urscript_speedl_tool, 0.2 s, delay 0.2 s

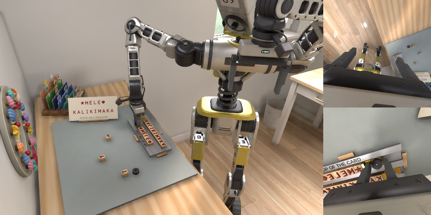R -123 720 969, 0 100 0, -38 0 93, 34. L 248 291 552, 0 100 0, -99 0 16, 110. Base. Camera 766, 0 54 84, 100 0 0

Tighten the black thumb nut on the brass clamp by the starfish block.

speedl(in_tool([-0.002, 0.001, 0.000, 0.01, 0.00, 0.11]), a=5) # right
rq_move(254) # right
speedl(in_tool([0.000, 0.000, 0.000, 0.00, 0.00, 0.00]), a=5) # left
rq_move(0) # left
set_base([0.000, 0.000, 0.00])
